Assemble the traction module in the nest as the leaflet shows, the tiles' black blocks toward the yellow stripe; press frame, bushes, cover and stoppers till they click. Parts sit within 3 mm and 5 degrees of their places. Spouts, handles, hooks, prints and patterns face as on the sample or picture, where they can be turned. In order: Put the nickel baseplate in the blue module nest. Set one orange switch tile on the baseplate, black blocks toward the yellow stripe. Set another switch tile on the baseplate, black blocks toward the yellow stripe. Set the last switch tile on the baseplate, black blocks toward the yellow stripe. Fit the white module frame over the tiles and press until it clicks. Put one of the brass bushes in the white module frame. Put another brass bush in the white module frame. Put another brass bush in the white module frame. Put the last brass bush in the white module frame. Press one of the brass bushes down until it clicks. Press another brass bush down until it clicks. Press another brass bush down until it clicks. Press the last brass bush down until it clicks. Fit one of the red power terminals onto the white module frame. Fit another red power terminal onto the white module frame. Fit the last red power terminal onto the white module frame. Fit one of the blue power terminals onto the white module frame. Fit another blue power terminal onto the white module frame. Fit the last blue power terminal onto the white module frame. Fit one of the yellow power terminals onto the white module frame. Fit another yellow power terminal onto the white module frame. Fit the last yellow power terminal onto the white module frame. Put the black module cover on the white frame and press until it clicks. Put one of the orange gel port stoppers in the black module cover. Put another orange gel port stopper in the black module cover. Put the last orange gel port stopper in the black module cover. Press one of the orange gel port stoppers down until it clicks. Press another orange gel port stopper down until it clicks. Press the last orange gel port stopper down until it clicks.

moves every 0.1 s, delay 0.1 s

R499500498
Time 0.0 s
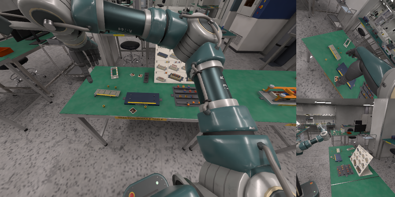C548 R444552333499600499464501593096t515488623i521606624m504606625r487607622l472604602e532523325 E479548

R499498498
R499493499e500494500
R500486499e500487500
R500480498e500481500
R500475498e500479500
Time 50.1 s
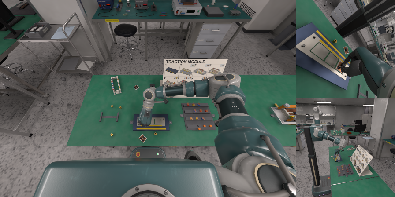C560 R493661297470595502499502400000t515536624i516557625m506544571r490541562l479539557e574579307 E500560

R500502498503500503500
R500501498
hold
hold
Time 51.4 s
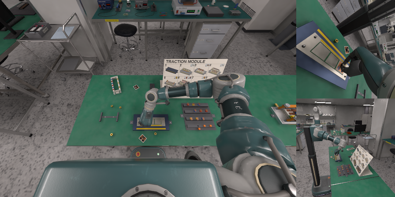C560 R493661297467594506499506400000t515536624i516557625m506544571r490541562l479539557e576578307 E500560

R499496499497500497500
R499496499497500496500
R499496500498500496500
R499497499498500497500
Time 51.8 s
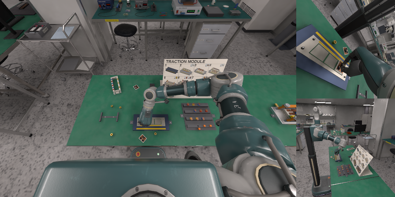C560 R493660297471596502499501400000t515536624i516557625m506544571r490541562l479539557e574577308 E500560

R499498499
hold
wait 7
R499503499
R499506499
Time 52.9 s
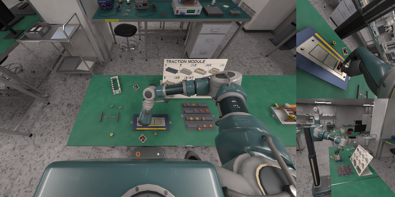C560 R493659297473596500499500400000t515536624i516557625m506544571r490541562l479539557e573577308 E500560

R498505500
R497502501
R497500501
R498500500
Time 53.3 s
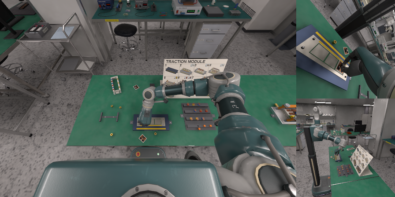C560 R493661297473596500499500400000t515536624i516557625m506544571r490541562l479539557e572578308 E500560

R499501499502500502500
R500502498504500504500
R501503498505500506500
R501502498505500506500
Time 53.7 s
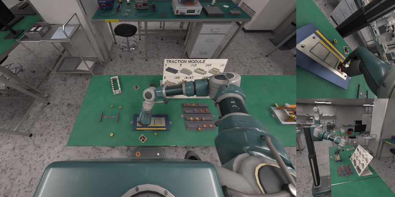C560 R493661297469595504499503400000t515536624i516557625m506544571r490541562l479539557e575578307 E500560

R500502498
R500502498t499504499
hold
hold
